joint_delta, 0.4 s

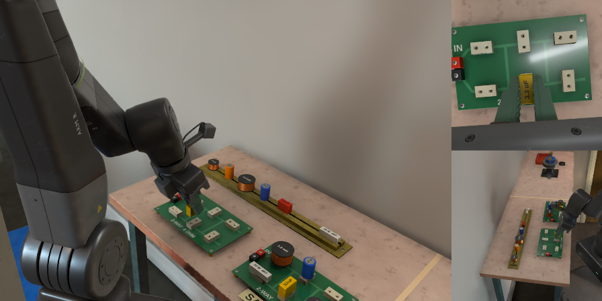R joints 4 -1 139 -28 25 55, 297 -117 63, 31 -22 -92, -58 -82 0, 13. Torso joints 341. Camera -365 -304 563, 86 16 -47, 21 -98 4

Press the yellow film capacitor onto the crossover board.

R500500500500500500487 T489
